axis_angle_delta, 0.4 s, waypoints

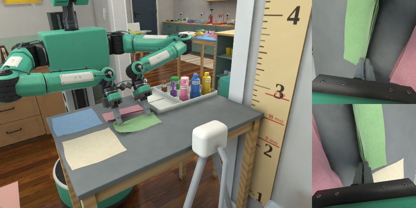R 549 7 21, 48 -2 -88, 88 -4 48, 2. L 558 149 23, 48 -3 -88, -87 4 -48, 3. Base. Camera 1374 -317 489, -77 49 -41, 55 83 -5

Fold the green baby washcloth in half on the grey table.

right position: 0.2 -0.1 1.6; rotation: -0.03 1.00 -0.05 5.9; gripper: 0.0
left position: 0.2 0.0 1.6; rotation: 0.05 1.00 0.00 6.2; gripper: 0.5
base: 0.0 0.0 0.0
